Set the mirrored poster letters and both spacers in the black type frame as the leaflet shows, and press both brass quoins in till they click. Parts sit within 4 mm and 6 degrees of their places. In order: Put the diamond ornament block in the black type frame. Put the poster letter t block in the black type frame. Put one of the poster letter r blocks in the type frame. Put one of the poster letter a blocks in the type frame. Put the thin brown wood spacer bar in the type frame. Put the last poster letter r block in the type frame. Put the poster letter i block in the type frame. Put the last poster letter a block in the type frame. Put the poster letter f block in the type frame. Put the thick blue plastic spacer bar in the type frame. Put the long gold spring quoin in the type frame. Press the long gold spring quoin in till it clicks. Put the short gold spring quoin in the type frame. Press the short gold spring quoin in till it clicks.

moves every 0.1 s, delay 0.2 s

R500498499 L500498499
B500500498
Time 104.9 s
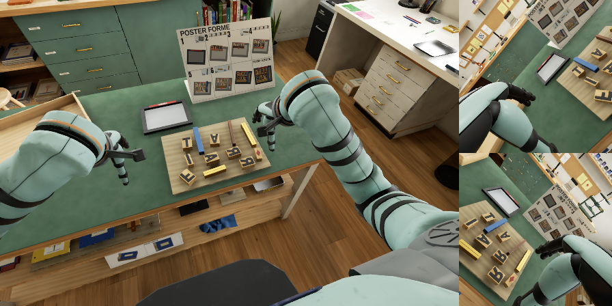C553 R523601344500600500470500595081t513490603i518589604m503590605e580605298 L443600321500600500530500405080t513510603i518411604m503410605e392588263 E482551

B500501492
B501503485
L500499498 B501504477
B502506469
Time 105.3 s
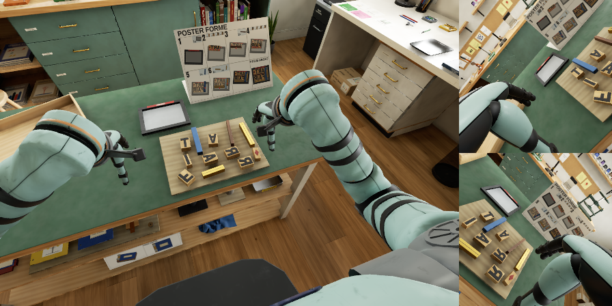C553 R523601344500600500470500595081t513490603i518589604m503590605e580605299 L443599321500600500530500405080t513510603i518411604m503410605e392588262 E482551

B502507462
B502508455
B503509449
B504510443
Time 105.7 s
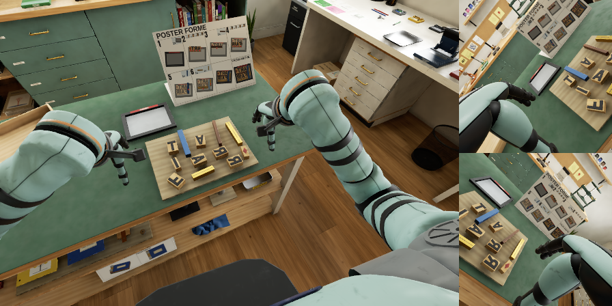C553 R523601344500600500470500595081t513490603i518589604m503590605e580605299 L443600321500600500530500405080t513510603i518411604m503410605e392588261 E482551

R500499499 B504511438
B504512433
B504512429
B504513425
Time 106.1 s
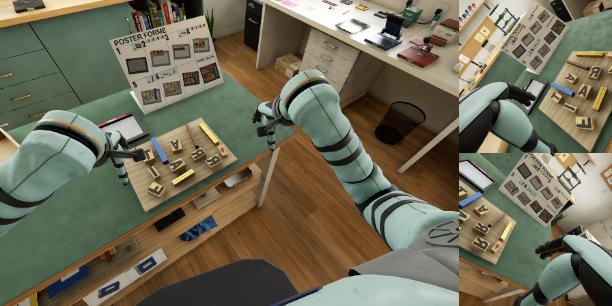C553 R523601344500600500470500595081t513490603i518589604m503590605e579605300 L443600321500600500530500405080t513510603i518411604m503410605e392588260 E482551

B505514422
B505514420
B505514419
B505514418
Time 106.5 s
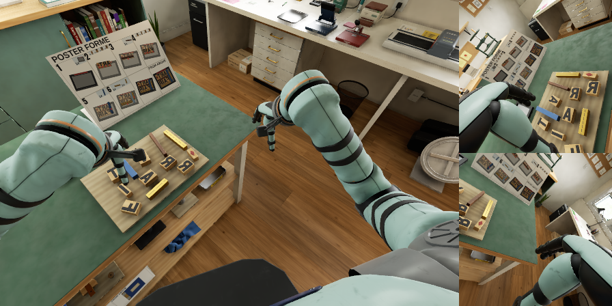C553 R523601344500600500470500595081t513490603i518589604m503590605e579605301 L443600321500600500530500405080t513510603i518411604m503410605e392588260 E482551

B505514419
B505514420
B505514422
B504513424
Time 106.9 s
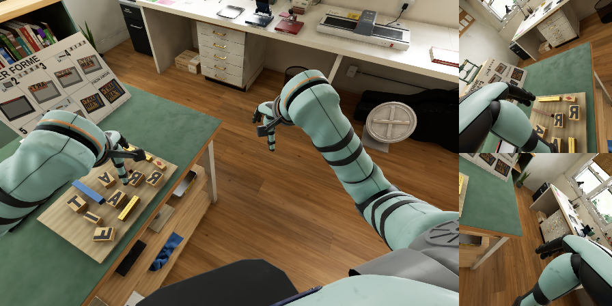C553 R523601344500600500470500595081t513490603i518589604m503590605e579605300 L443600321500600500530500405080t513510603i518411604m503410605e392588260 E482551

B504512427
B504512431
B504512435
B504511440
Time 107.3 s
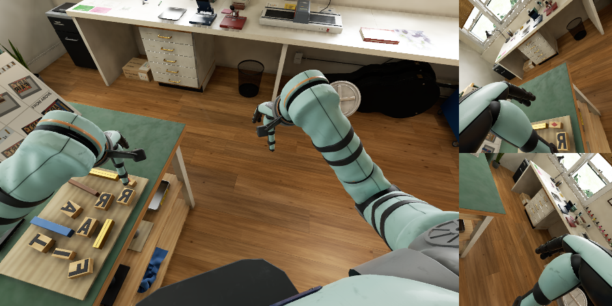C553 R523601344500600500470500595081t513490603i518589604m503590605e579605300 L443600321500600500530500405080t513510603i518411604m503410605e392588260 E482551

B503510445
B503508452
B502507458
B502506465
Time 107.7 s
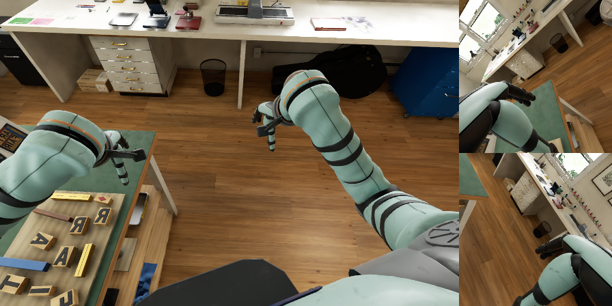C553 R523601344500600500470500595081t513490603i518589604m503590605e580605299 L443600321500600500530500405080t513510603i518411604m503410605e393588261 E482551

B502505472
B501504480
B500502488
hold
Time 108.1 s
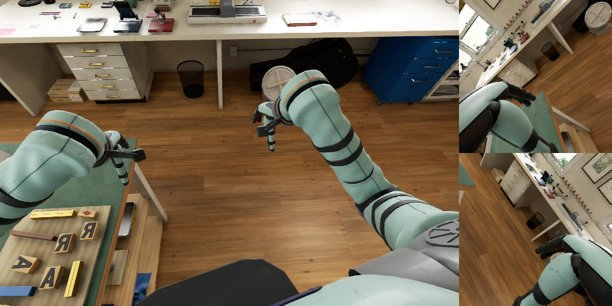C553 R523601344500600500470500595081t513490603i518589604m503590605e580605299 L443600321500600500530500405080t513510603i518411604m503410605e392588262 E482551

hold
hold
hold
hold
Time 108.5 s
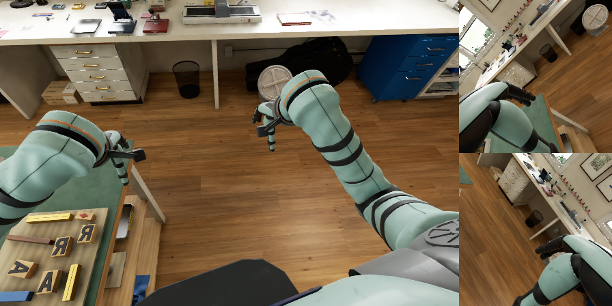C553 R523601344500600500470500595081t513490603i518589604m503590605e580605298 L443600321500600500530500405080t513510603i518411604m503410605e392588263 E482551

E502500
E515499
E539498
E570496
E601494
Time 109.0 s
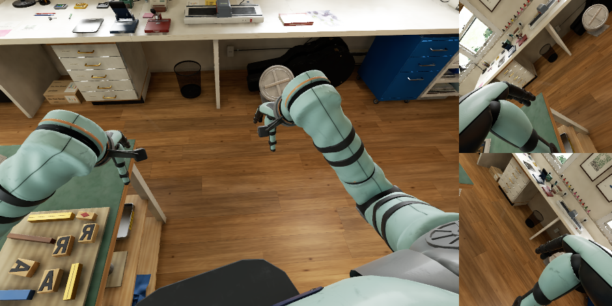C553 R525601344500600500472500596081t513490603i518589604m503590605e581605297 L444600322500600500528500404080t513510603i518411604m503410605e393588264 E483551

E627493
E645492
E653492
E651492
